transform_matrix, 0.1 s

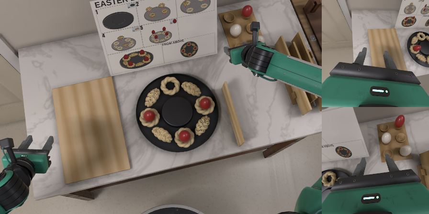R 629 -535 112, 64 -11 -76, -17 -99 0, 59. L 575 177 207, 65 -34 -68, -47 -88 0, 52. Base. Camera 227 -62 1149, 29 -13 -95, -43 -90 -1
right matrix: 0.752 -0.170 0.637 0.629 -0.133 -0.985 -0.106 -0.535 0.646 -0.005 -0.764 0.112; gripper: 0.059
left matrix: 0.602 -0.466 0.649 0.575 -0.319 -0.885 -0.339 0.177 0.732 -0.003 -0.681 0.207; gripper: 0.052
base: 0.000 0.000 0.000

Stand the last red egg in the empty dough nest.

right matrix: 0.722 -0.305 0.621 0.665 -0.234 -0.952 -0.196 -0.577 0.651 -0.004 -0.759 0.110
left matrix: 0.601 -0.466 0.649 0.574 -0.319 -0.885 -0.340 0.177 0.733 -0.003 -0.681 0.207
